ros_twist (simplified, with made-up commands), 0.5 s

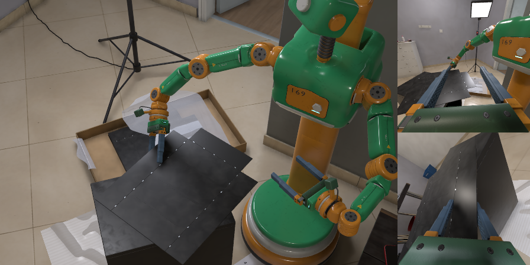R 380 -405 647, 76 41 -51, -8 -71 -70, 49. L 372 57 908, -38 -92 -7, -92 37 8, 80. Camera 1278 341 2093, -56 -36 -75, -53 85 0

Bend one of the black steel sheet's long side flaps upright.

right_twist: {linear: {x: 0.000, y: -0.005, z: 0.029}, angular: {x: 0.00, y: -0.01, z: 0.00}}
right_gripper: {position: 0.023}
left_twist: {linear: {x: 0.000, y: 0.001, z: 0.000}, angular: {x: 0.00, y: 0.00, z: 0.00}}
left_gripper: {position: 0.080}
